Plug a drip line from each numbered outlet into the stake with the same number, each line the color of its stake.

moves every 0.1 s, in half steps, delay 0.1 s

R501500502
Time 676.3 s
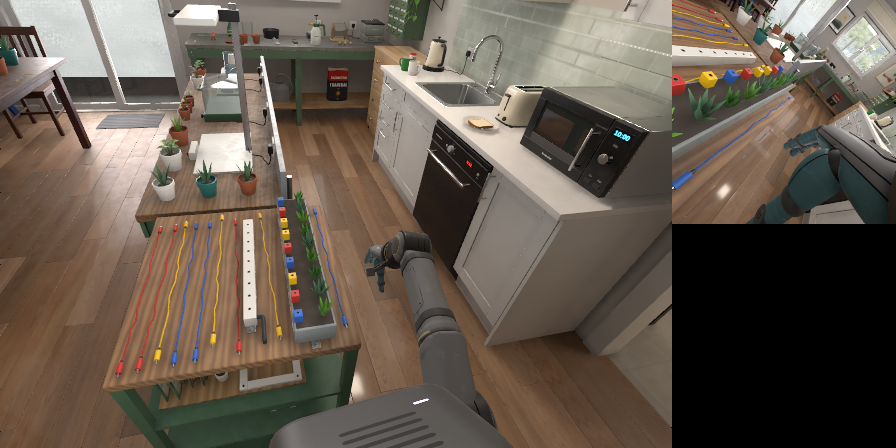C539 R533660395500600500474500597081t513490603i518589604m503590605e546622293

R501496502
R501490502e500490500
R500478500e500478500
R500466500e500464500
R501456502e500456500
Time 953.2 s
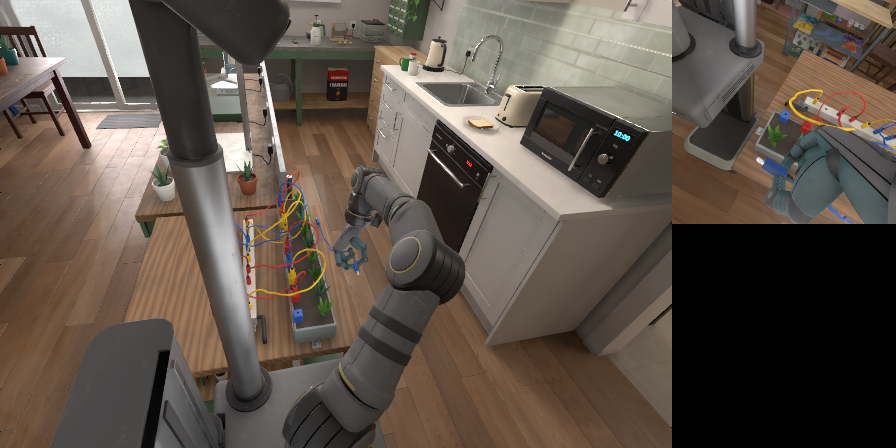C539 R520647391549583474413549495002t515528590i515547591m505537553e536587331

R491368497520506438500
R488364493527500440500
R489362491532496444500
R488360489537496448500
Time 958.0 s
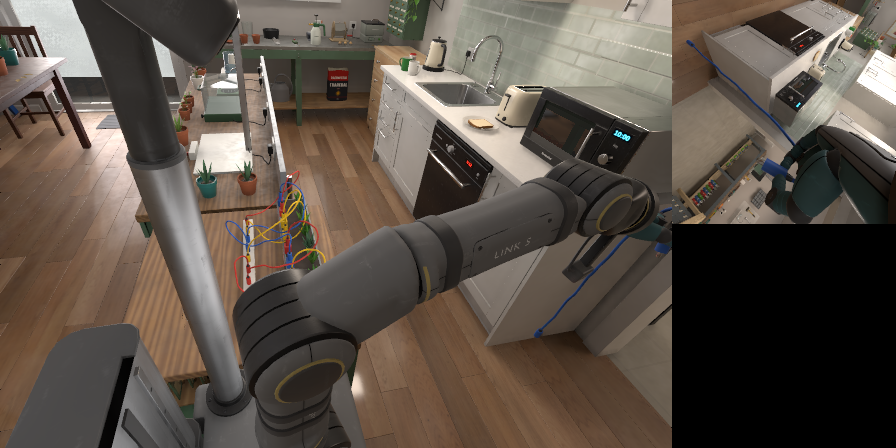C539 R610566329591528469527515595002t515528590i515547591m505538552e493565289

B453500500
B448500500
B443501500
B439501500
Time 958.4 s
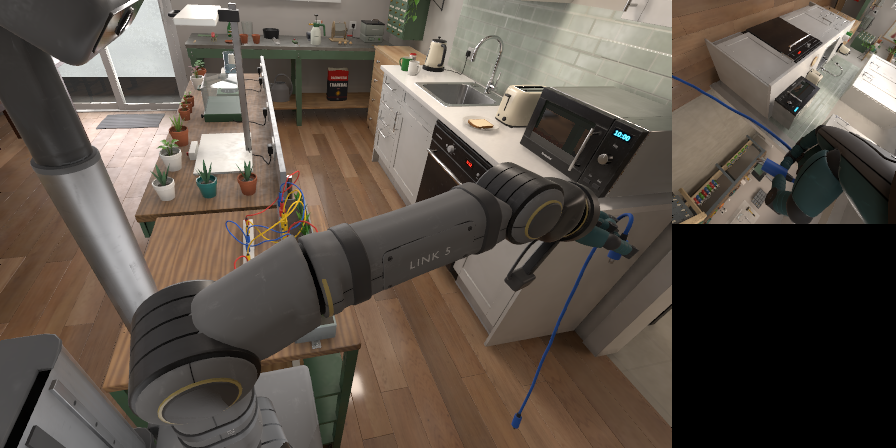C539 R590566325591528469527515595002t515528590i515547591m505538552e474565285

B435501500
B432501500
R501498497 B429501500
B427501500
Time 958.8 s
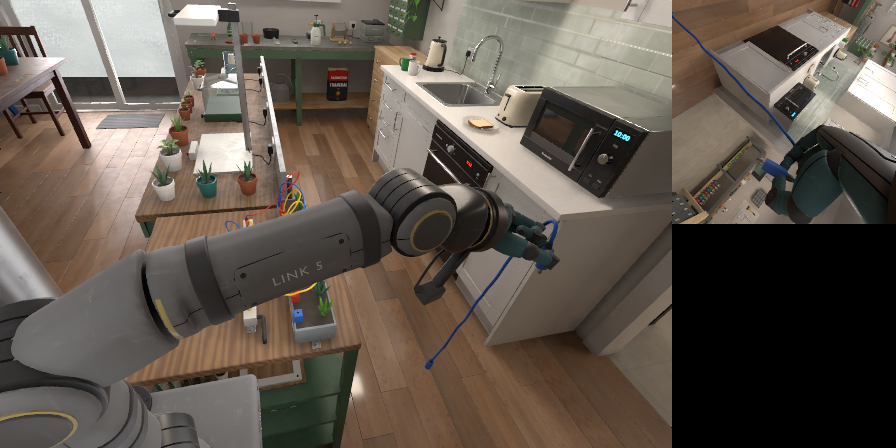C539 R563566319591528469527515595002t515528590i515547591m505538552e448565279

B425501500
B425501500
B425501500
B425501500
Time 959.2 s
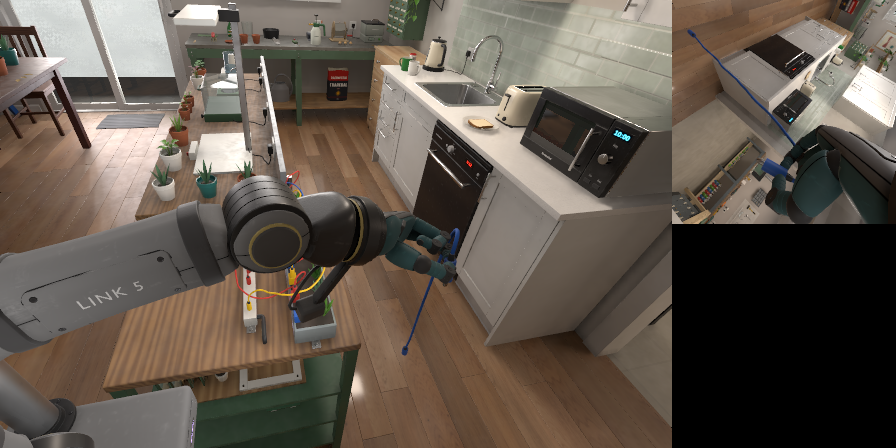C539 R532566312591528469527515595002t515528590i515547591m505538552e417565273

B425501500
B427501500
B430501500
B433501500
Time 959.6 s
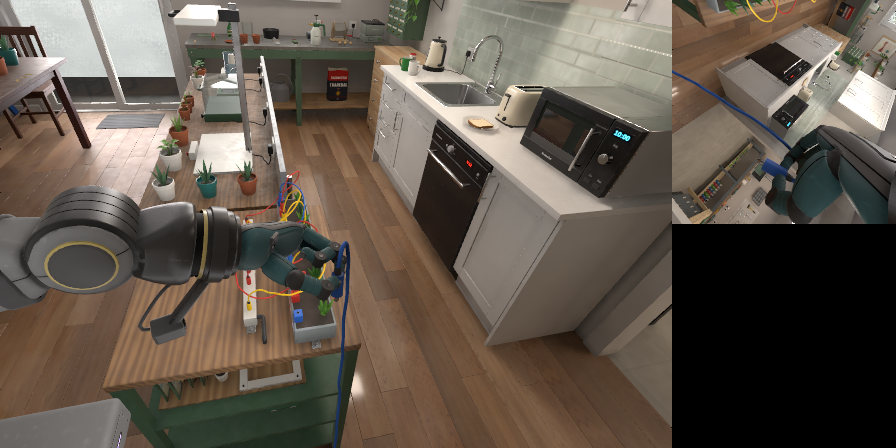C539 R501566305591528469527515595002t515528590i515547591m505538552e387565266

B436501500
B440501500
B444501500
B449501500
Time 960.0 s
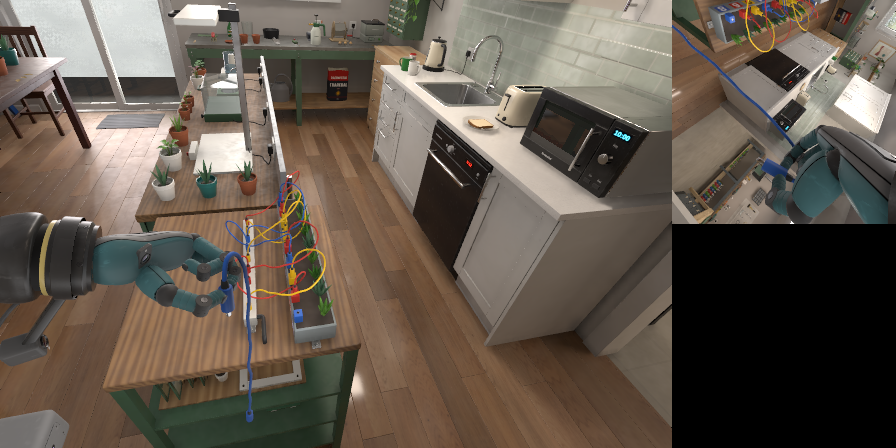C539 R475566300591528470527515595002t515528590i515547591m505538552e360565260

B454501500
B460500500
B466500500
B472500500
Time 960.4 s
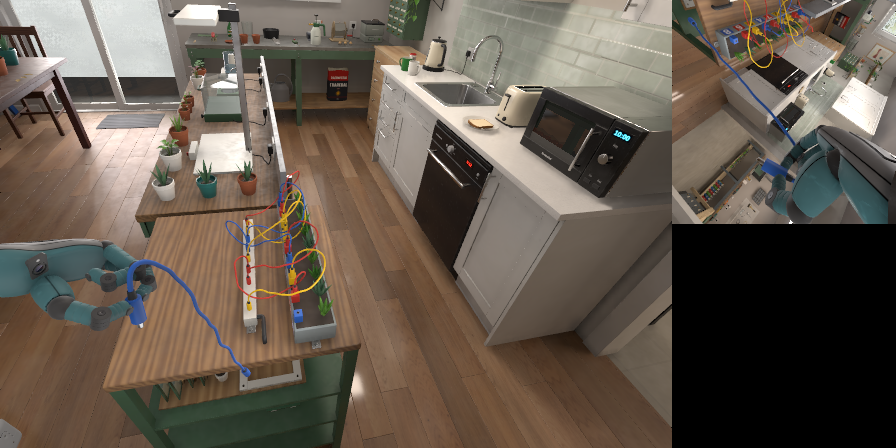C539 R457566296591528469527515595002t515528590i515547591m505538552e341565256

B479501500
B485501500
B492500500
B498501500
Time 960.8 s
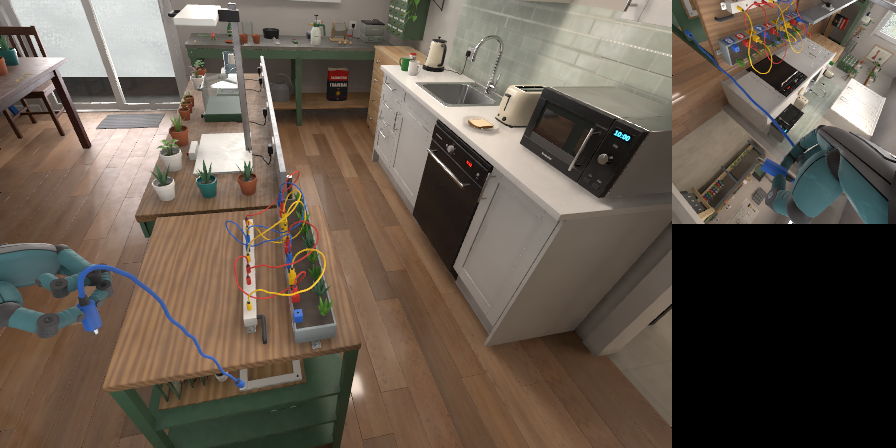C539 R449566294591528469527515595002t515528590i515547591m505538552e331564254

B501507500
B501515500
B500523500
B500530500
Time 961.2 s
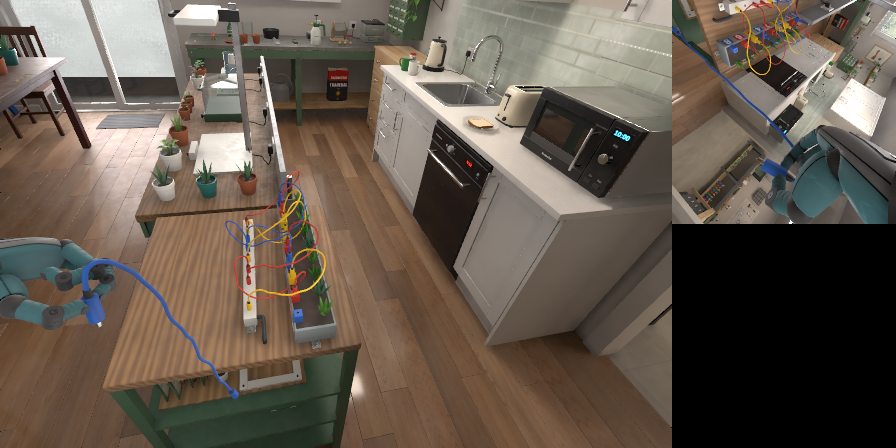C539 R449566298591528470527515595002t515528590i515547591m505538552e330565257

B500537499
B501544499
B501550500
B501556500
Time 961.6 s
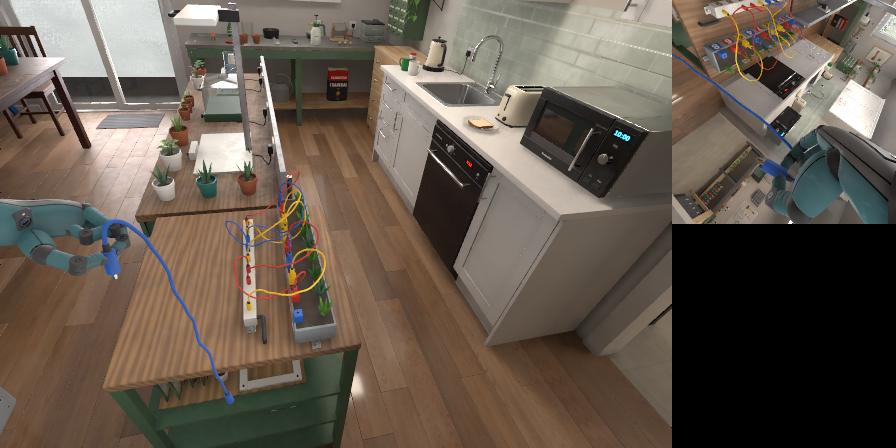C539 R445566314591528469527515595002t515528590i515547591m505538552e327565271

B501561500
B501565499
B501569499
B501571499
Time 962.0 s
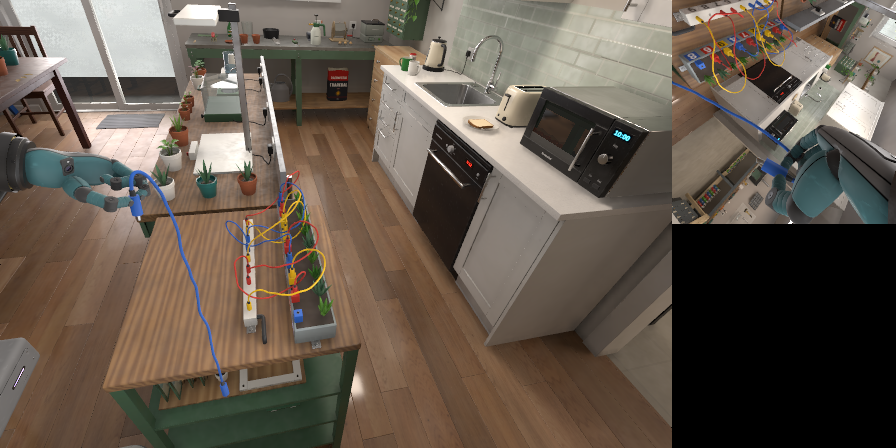C539 R440566339591528469528515595002t515528590i515547591m505538552e322565296

B501573500
B501574500
B501575500
B501574500
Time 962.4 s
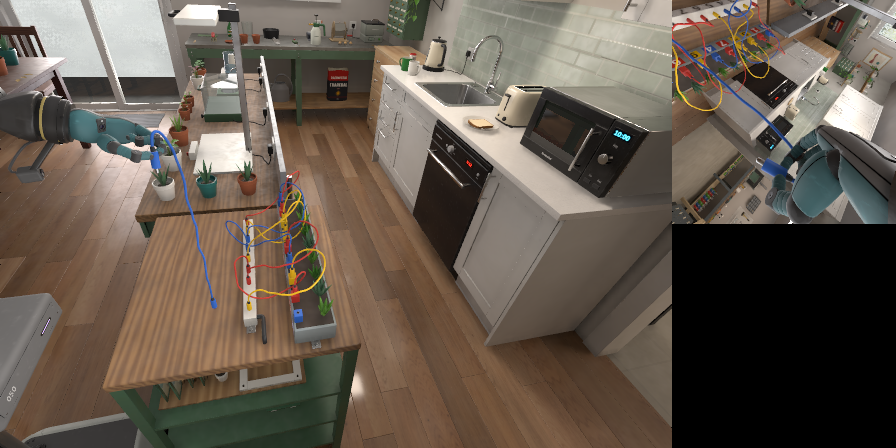C539 R433566369591528469528515595002t515528590i515547591m505538552e315565326

B501572499
B501569499
B501566500
B501562500
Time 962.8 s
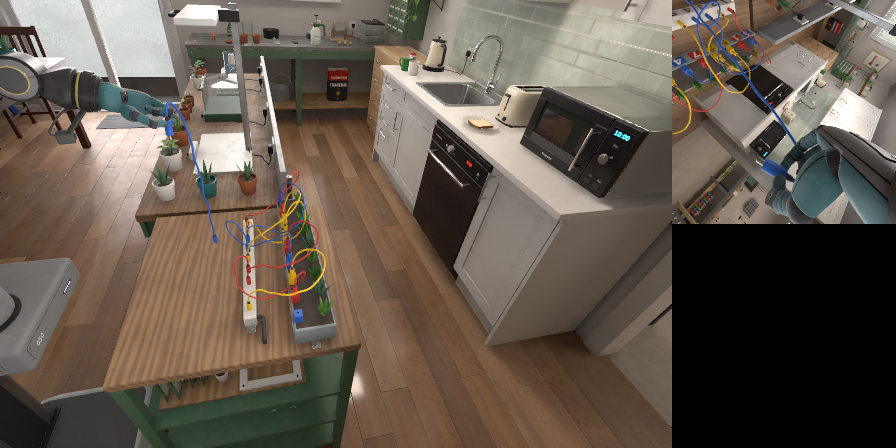C539 R427566399591528469528515595002t515528590i515547591m505538552e309565356

B501557500
B500552499
B500546499
B501539500
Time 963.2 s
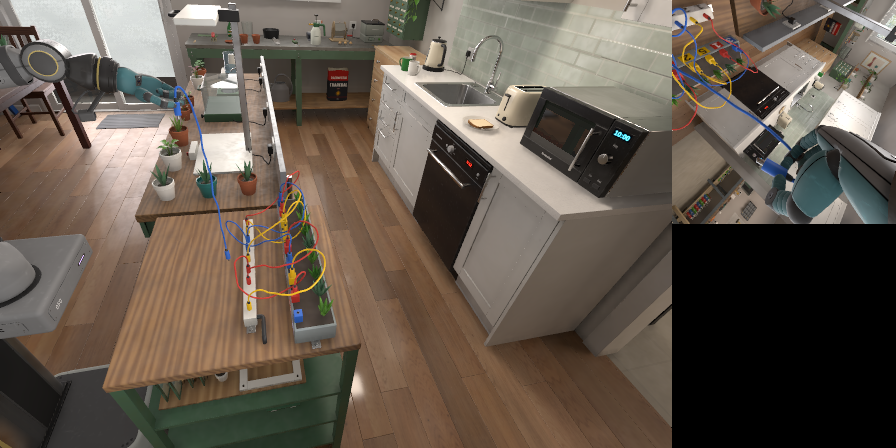C539 R422566422591528469528515595002t515528590i515547591m505538552e304565380

B501532500
B500525500
B500517500
B500509500
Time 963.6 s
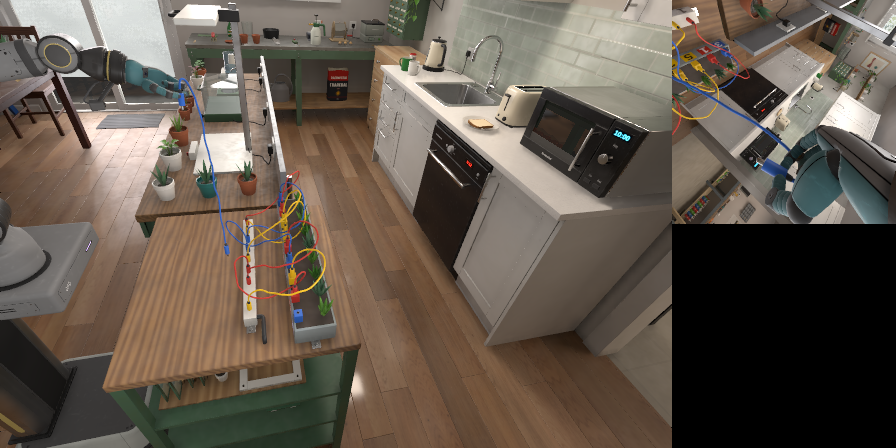C539 R419566434591528469528515595002t515528590i515547591m505538552e301565394

hold
hold
hold
hold
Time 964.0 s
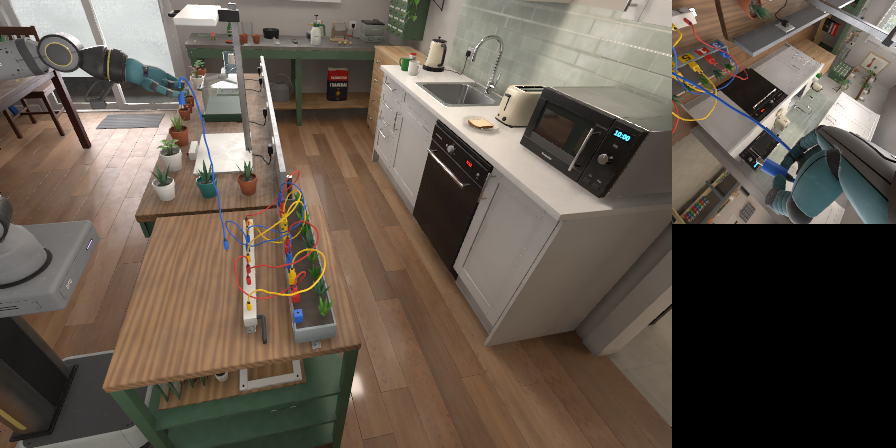C539 R419566435591528469528515595002t515528590i515547591m505538552e300565396

hold
hold
hold
hold
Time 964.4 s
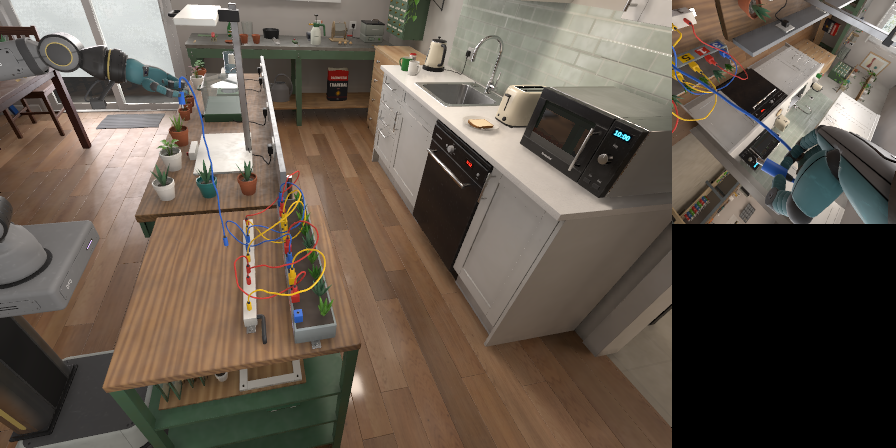C539 R419566435591528469528515595002t515528590i515547591m505538552e300565396

hold
hold
hold
Rt500513493
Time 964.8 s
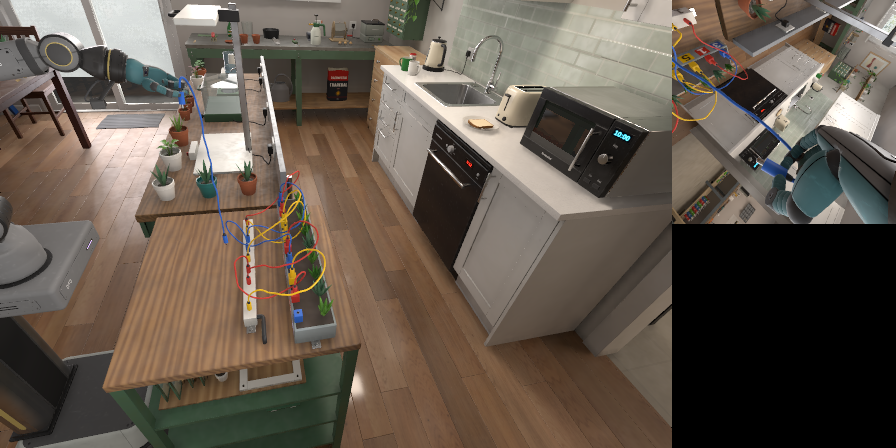C539 R419566435591528469528515595002t515528590i515547591m505538552e300565396

hold
hold
hold
hold
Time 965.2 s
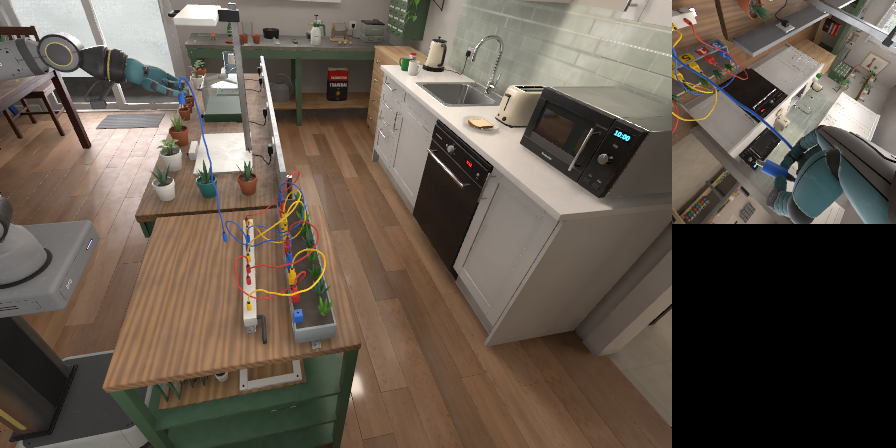C539 R419566435591528469528515595002t513528590i515547591m505538552e300565396

hold
hold
hold
hold
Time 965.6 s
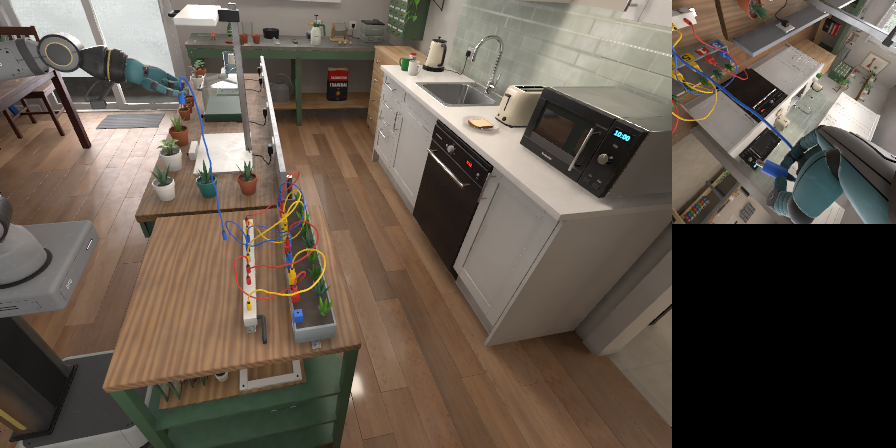C539 R419566435591528469528515595002t513528590i515547591m505538552e300565396

hold
hold
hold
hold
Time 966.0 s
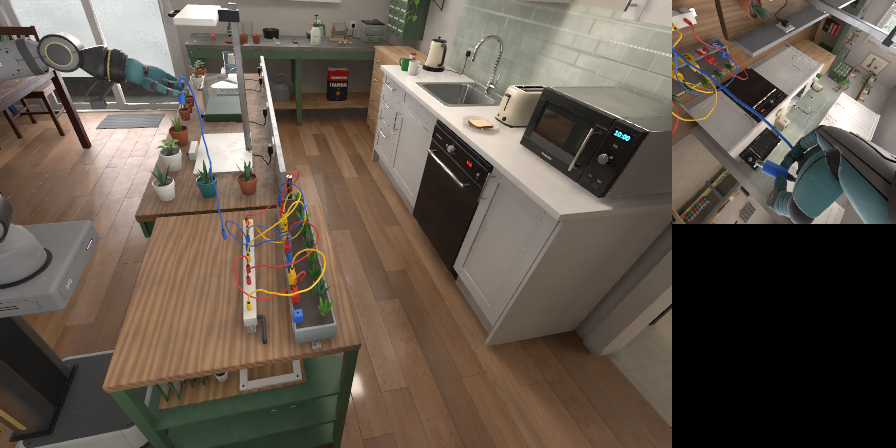C539 R419566435591528469528515595002t513528590i515547591m505538552e300565396

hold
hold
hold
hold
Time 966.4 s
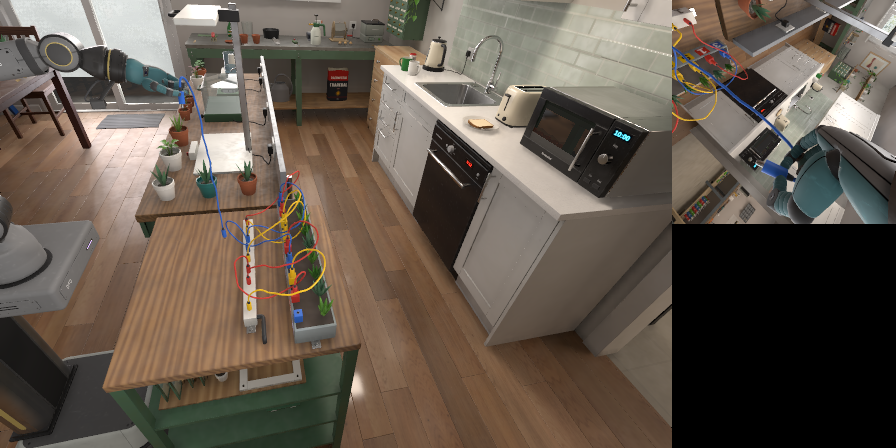C539 R419566435591528469528515595002t513528590i515547591m505538552e300565396

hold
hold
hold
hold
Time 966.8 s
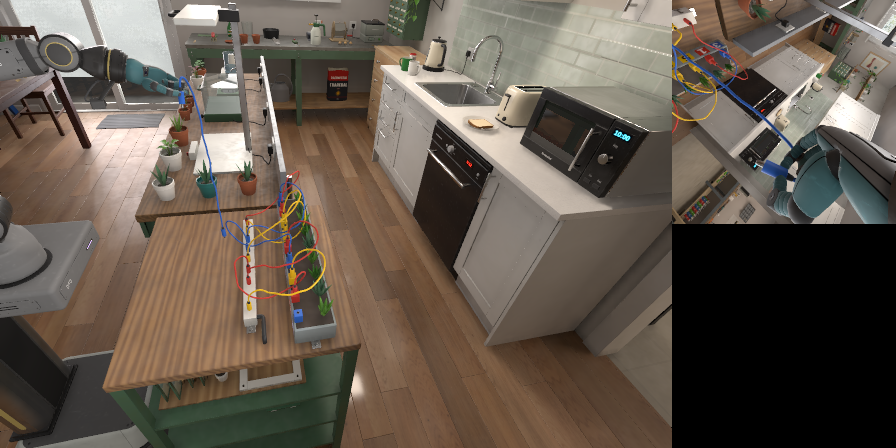C539 R419566435591528469528515595002t513528590i515547591m505538552e300565396

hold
Rt503513493
hold
hold
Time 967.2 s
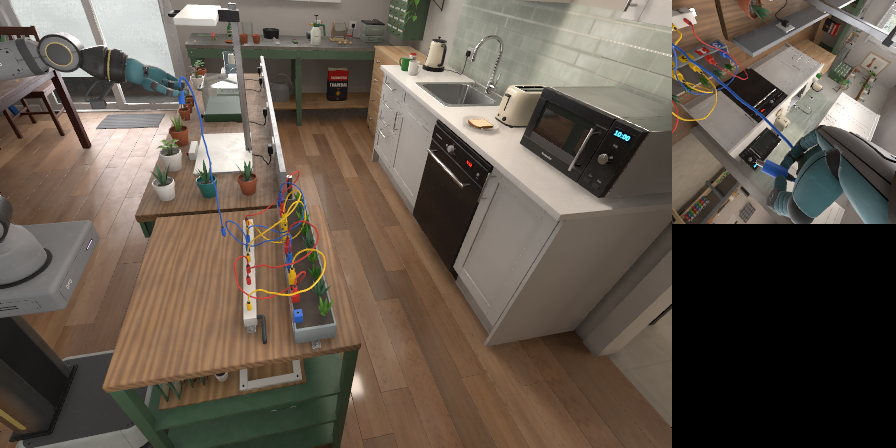C539 R419566435591528469528515595002t514528590i515547591m505538552e300565396

hold
hold
hold
hold
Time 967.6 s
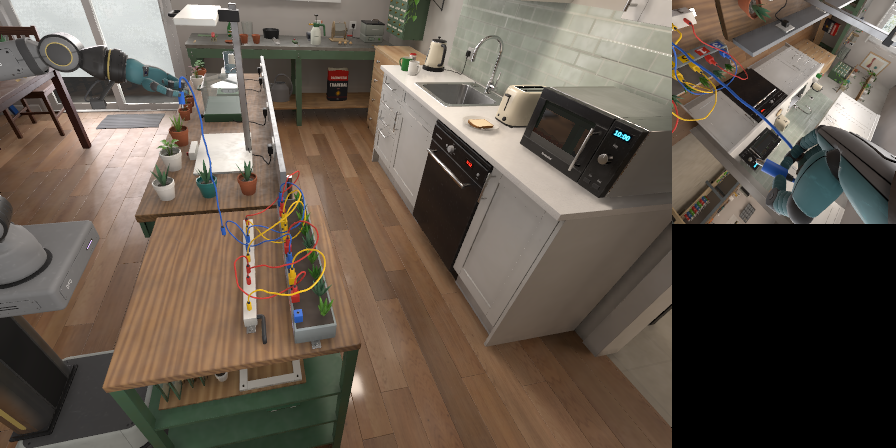C539 R419566435591528469528515595002t514528590i515547591m505538552e300565396

hold
hold
hold
hold
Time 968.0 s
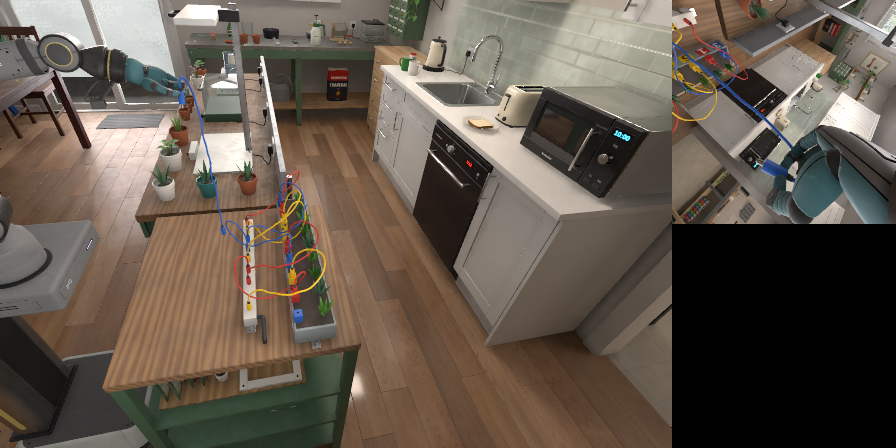C539 R419566435591528469528515595002t514528590i515547591m505538552e300565396

hold
R488506508
R474512518
R457520529497500502500
R448524538493500505500
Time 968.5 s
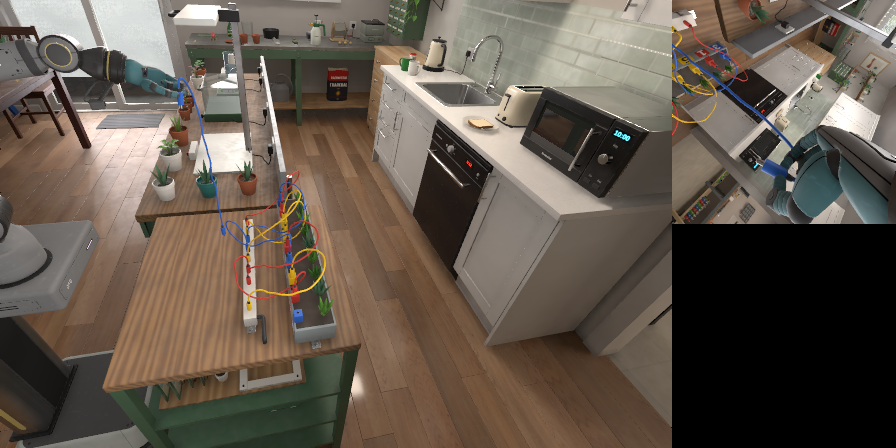C539 R417567437591528469528515595002t514528590i515547591m505538552e299565395

R442530542487500509500
R441530545479498512500
R440530543471498517500
R443532544466496521500
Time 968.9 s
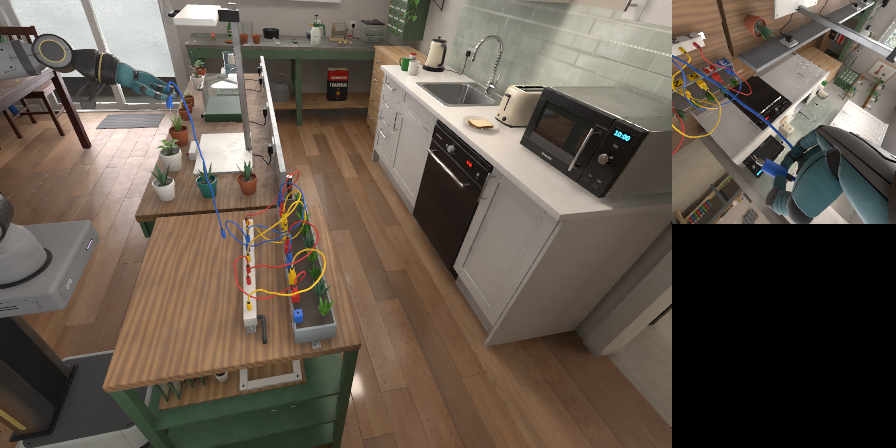C539 R407572444590530467527523594002t514528590i515547591m505538552e294565395

R443534544464494525500
R443534544464492525500
R442534542468490524500
R443536541477488520500
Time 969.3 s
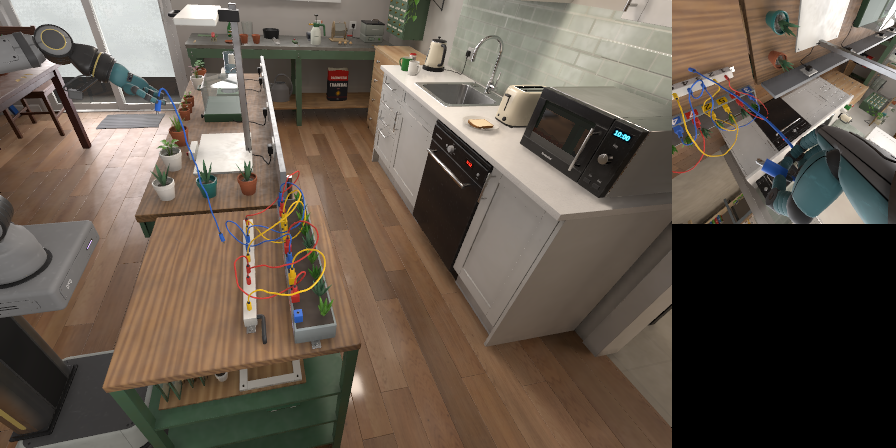C539 R396578451587534463519545587002t514528590i515547591m505538552e295565397

R444540538489484515500
R448546533494480509500
R458556526498478504500
R472566516497480499500
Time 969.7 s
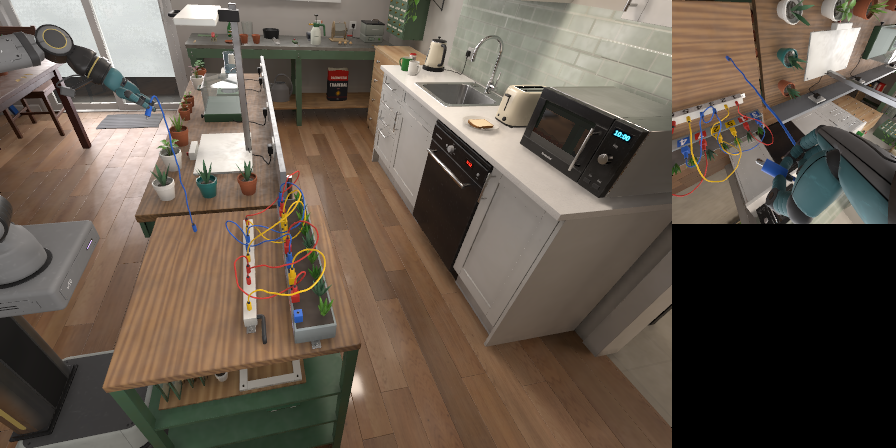C539 R386585459586538467507556583002t514528590i515547591m505538552e294565396

R505570489499486496500
R537566462499494491500
R568552437503502486500
R586538424506508481500
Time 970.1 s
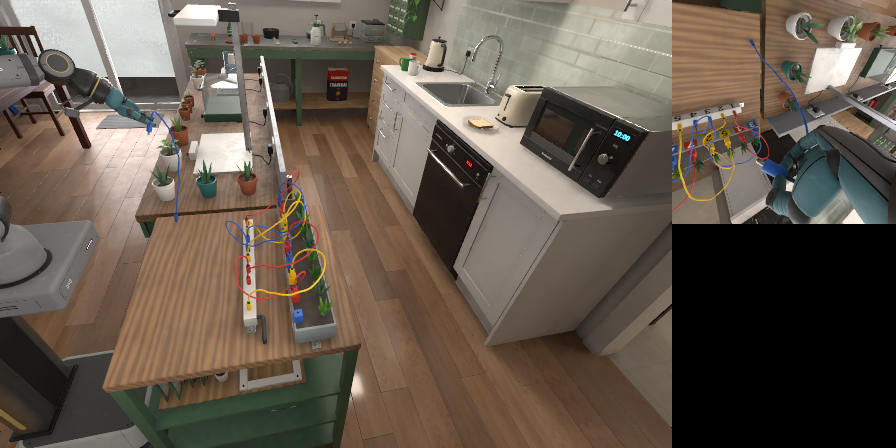C539 R385597459590536475500557582002t514528590i515547591m505538552e291566394

R593530417510510476500
R596528413512512475500
R596536410511510478500
R599548408511508480500
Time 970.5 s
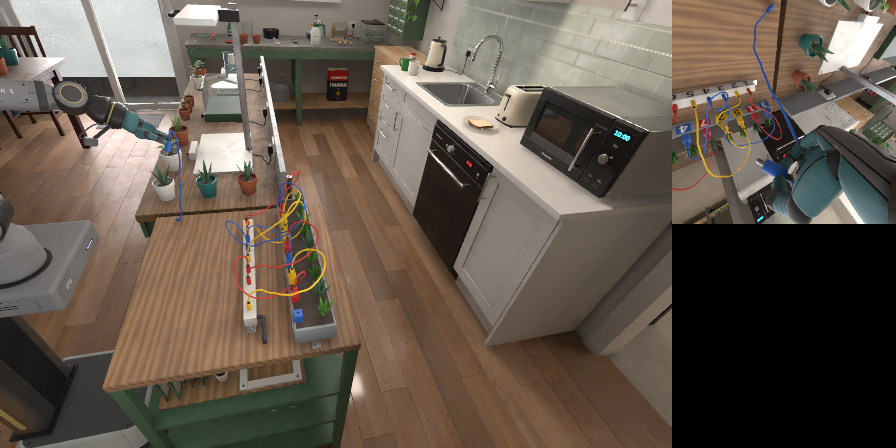C539 R401603445593525471512552585002t514528590i515547591m505538552e291566394

R601564410511504485500
R599574411514500488500
R596584413516496492500
R593590413517494496500
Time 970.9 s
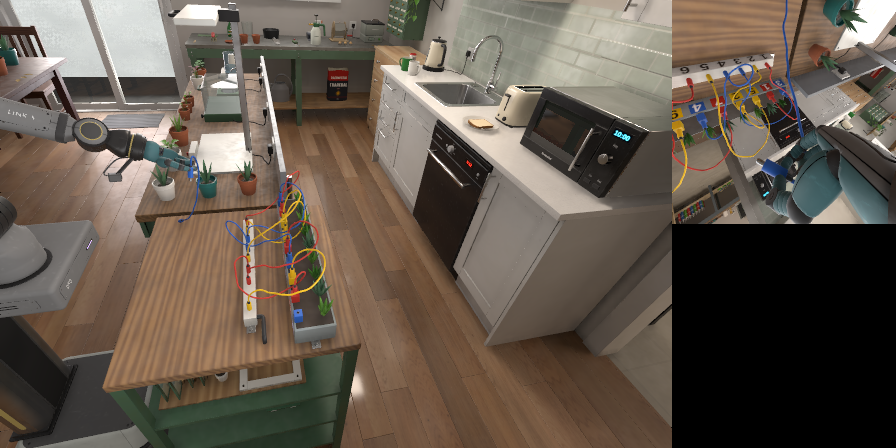C539 R418612430594518470520544588002t514528590i515547591m505538552e300565399

R590596415518492498500
R585600418520490501500
R581604420524486500500
R579608424528484502500
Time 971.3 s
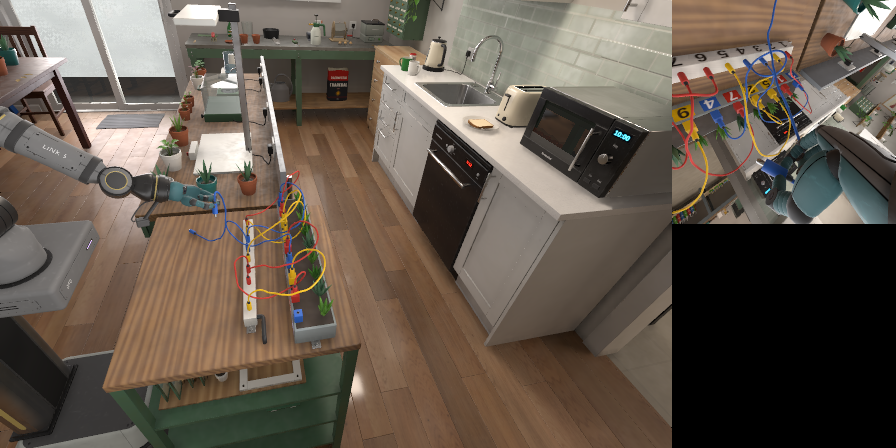C539 R434629415595519476517534593002t514528590i515547591m505538552e320567398

R574614430533478506500e632580442
R564622437537474511500
R542634455537470516500
R521642474534470518500
